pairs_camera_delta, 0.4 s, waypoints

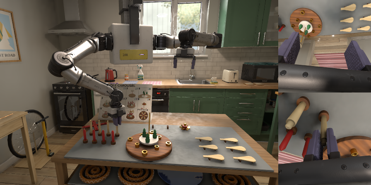R -132 183 971, 2 97 23, 79 -15 60, 12. L 261 -152 937, -6 99 15, 90 12 -41, 90. Base. Camera 1360, -1 -97 -23

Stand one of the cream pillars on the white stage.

R: position x=+10 y=-44 z=-14 rotation rx=+0.3 ry=-0.1 rz=+0.4 grip=-5 | L: position x=+0 y=+0 z=+0 rotation rx=-0.1 ry=+0.1 rz=+0.1 | base forward=+0 left=+0 turn_left=+0.0
